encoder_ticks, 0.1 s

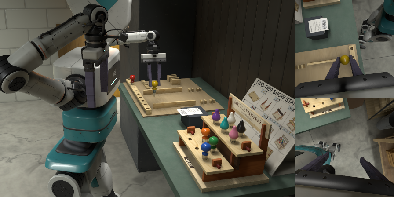R joints 28 121 28 121 150 -115 45, 179 -320 372, 0 0 -100, 0 -100 0, 128. L joints 82 114 -68 125 113 -91 -53, 258 429 159, 10 -23 -97, -92 -40 0, 36. Torso joints 386. Base. Camera 504 -1326 786, -15 92 -37, 99 17 2
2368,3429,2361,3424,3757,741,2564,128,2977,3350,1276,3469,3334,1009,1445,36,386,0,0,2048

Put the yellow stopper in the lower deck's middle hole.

2369,3428,2360,3425,3757,741,2565,128,2972,3266,1304,3516,3328,1026,1575,0,387,0,0,2048
